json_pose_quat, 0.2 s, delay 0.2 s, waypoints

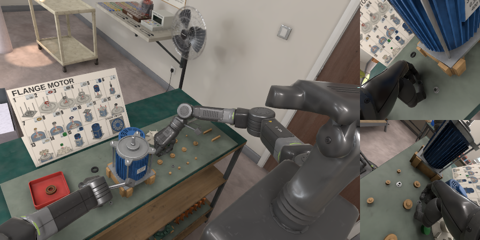R 510 -187 868, 0 1 -100, 0 100 1, 5, tips 18 32 106, 18 62 108, 6 43 74, -10 40 66, -21 39 60. L 468 144 867, 0 0 -100, -97 26 0, 6, tips 17 -32 106, 18 -61 107, 6 -43 74, -10 -40 66, -21 -39 60. Base. Camera -4 337 1664, 52 -59 -62, -64 -75 17
{"right": {"position": [0.510, -0.187, 0.868], "rotation": [0.001, 0.001, 1.000, 0.003], "gripper": 0.005, "thumb": [0.018, 0.032, 0.106], "index": [0.018, 0.062, 0.108], "middle": [0.006, 0.043, 0.074], "ring": [-0.010, 0.040, 0.066], "little": [-0.021, 0.039, 0.060]}, "left": {"position": [0.468, 0.144, 0.867], "rotation": [0.001, 0.608, -0.794, 0.000], "gripper": 0.006, "thumb": [0.017, -0.032, 0.106], "index": [0.018, -0.061, 0.107], "middle": [0.006, -0.043, 0.074], "ring": [-0.010, -0.040, 0.066], "little": [-0.021, -0.039, 0.060]}, "base": [0.000, 0.000, 0.000]}

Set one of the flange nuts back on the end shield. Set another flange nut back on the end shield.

{"right": {"position": [0.510, -0.187, 0.871], "rotation": [0.002, 0.002, 1.000, 0.001], "gripper": 0.000, "thumb": [0.018, 0.037, 0.106], "index": [0.019, 0.057, 0.108], "ring": [-0.010, 0.040, 0.065]}, "left": {"position": [0.468, 0.144, 0.869], "rotation": [0.002, 0.608, -0.794, -0.001], "gripper": 0.000, "thumb": [0.017, -0.037, 0.106], "index": [0.018, -0.057, 0.108], "middle": [0.006, -0.044, 0.074], "ring": [-0.010, -0.040, 0.065], "little": [-0.021, -0.040, 0.059]}}
